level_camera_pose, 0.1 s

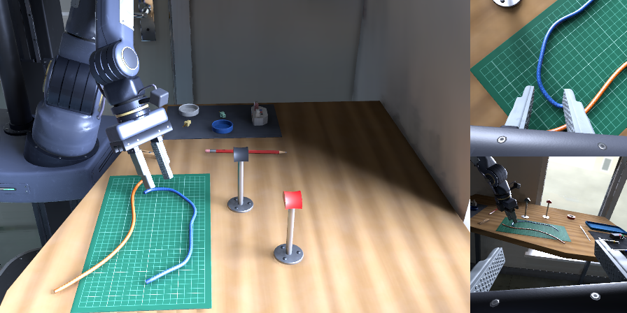R -676 371 694, 100 7 -4, -2 -28 -96, 110. L -145 538 837, 32 90 -30, -67 0 -74, 35. Camera 1419, 0 51 86, 100 0 0
R331593424600507496498472404110 L464635459532590470433500426035

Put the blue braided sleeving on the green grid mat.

L462625461
